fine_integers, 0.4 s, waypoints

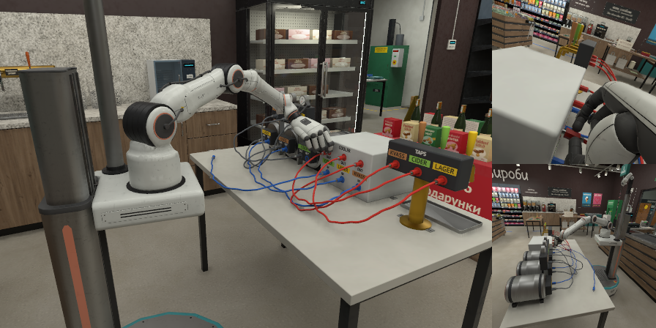R 782 270 939, 37 -14 -92, 13 -97 19, 0, tips 22 56 154, 26 88 156, 9 64 89, -14 61 80, -31 59 72. Base. Camera 44 -959 1362, 28 91 -32, 95 -30 -1
78238,27028,93911,29123,2385,5401,0,2202,5565,15368,2625,8801,15592,903,6419,8904,-1427,6101,7976,-3106,5911,7244,0,0,0

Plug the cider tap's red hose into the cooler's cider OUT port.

78241,27057,93883,29122,2406,5371,634,2276,4794,15363,2522,9104,15594,903,6319,9404,-1427,6051,8326,-3106,5811,7544,-10,0,2
